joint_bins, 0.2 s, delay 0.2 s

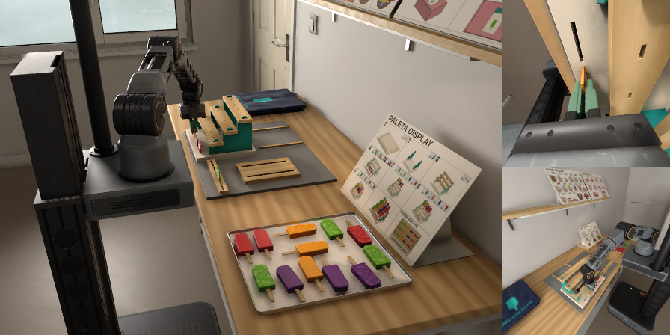R joints -70 64 65 -2 57 161, 262 526 77, 0 -10 -99, 100 1 0, 3. Torso joints 579. Base. Camera 67 -1210 775, 21 87 -45, 97 -25 -1

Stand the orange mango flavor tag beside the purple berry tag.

129 121 143 131 111 125 0 128 128 128 128
